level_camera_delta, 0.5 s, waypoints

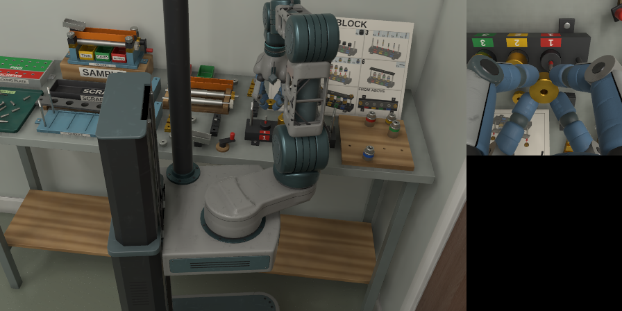R 133 839 1214, 0 100 -1, -63 1 78, 23, tips 0 -21 157, 20 0 157, 0 22 157, -22 0 157. Base. Camera 963, 2 65 76, 100 -3 0

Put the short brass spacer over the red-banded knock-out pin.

R490501504501499500485t500510495i484500492m500484492r514500493 B500500500
